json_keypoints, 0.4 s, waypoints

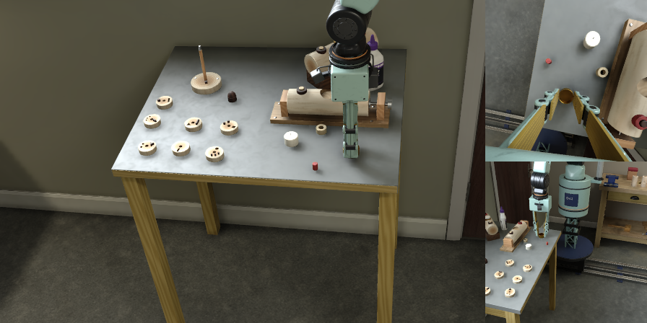R 764 -70 35, 0 0 -100, 8 -100 0, 39. Camera 636 1213 1109, 23 -72 -65, -97 -20 -12
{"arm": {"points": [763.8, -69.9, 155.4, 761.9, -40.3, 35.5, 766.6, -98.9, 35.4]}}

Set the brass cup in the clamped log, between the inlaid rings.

{"arm": {"points": [768.7, -81.6, 180.3, 767.1, -55.0, 60.4, 771.3, -107.8, 60.3]}}
